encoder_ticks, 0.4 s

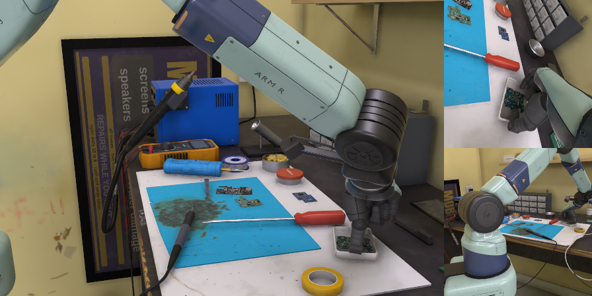R joints -16 55 15 73 32 48 -97, 534 372 8, 0 0 -100, -19 98 0, 29, tips 15 17 107, 17 77 108, 6 44 64, -10 42 58, -22 41 52. Camera 708 -296 357, -50 82 -28, 85 52 -1
1860,2673,2224,2881,2411,2594,945,29,15,17,107,17,77,108,6,44,64,-10,42,58,-22,41,52

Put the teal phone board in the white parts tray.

1863,2660,2226,2887,2412,2594,946,32,16,14,108,16,79,108,6,44,64,-11,42,57,-21,41,52
